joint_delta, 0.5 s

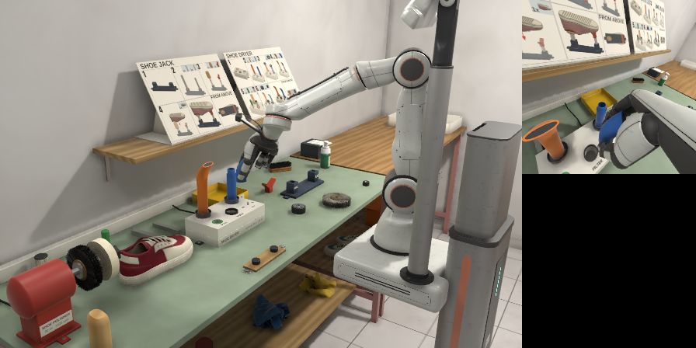R joints -21 -5 124 -61 47 106, 599 111 213, 33 26 -91, 57 -82 -3, 28, tips 22 42 176, 33 92 177, 9 92 177, -15 60 79, -31 60 72. Torso joints 465. Base. Camera -444 1327 762, 59 -74 -32, -79 -62 0

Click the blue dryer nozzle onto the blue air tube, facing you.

R456591394395734629486t501519494i498489497m500490496r500500500l501500500
